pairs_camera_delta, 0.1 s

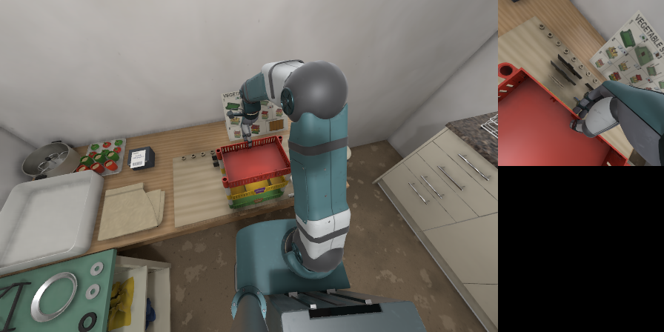R 1 -101 770, 16 91 37, -21 -34 92, 12, tips 15 34 124, 23 60 125, 7 62 125. Base. Head -4 58. Camera 895, 0 -54 -84

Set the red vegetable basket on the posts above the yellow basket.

position x=+0 y=+2 z=+3 rotation rx=-0.5 ry=+0.0 rz=+0.0 grip=-12 thumb thumb_x=+1 thumb_y=+12 thumb_z=-4 index index_x=-1 index_y=-6 index_z=-2 middle middle_x=-1 middle_y=-7 middle_z=-3 | base forward=+0 left=+0 turn_left=+0.0
